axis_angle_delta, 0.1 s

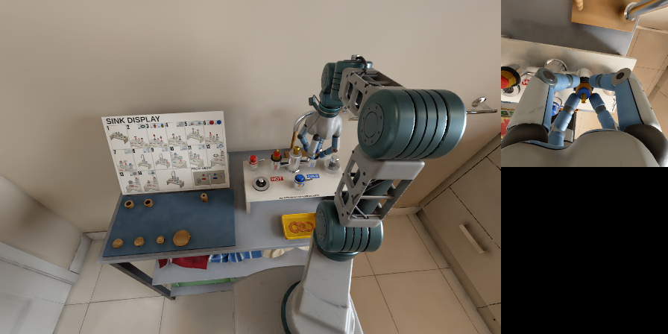R 513 -110 193, 0 0 -100, -60 -80 0, 30, tips 0 -24 157, 23 0 157, 0 25 158, -24 0 157. Base. Head -5 50. Camera 17 157 723, 64 -6 -77, -9 -100 0

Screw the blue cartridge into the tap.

position: -0.1 0.0 0.1; rotation: 0.00 0.00 1.00 26.5; gripper: 3.2; thumb: 0.0 -0.2 0.1; index: 0.2 0.0 0.1; middle: 0.0 0.1 0.0; ring: -0.1 0.0 0.0
base: 0.0 0.0 0.0
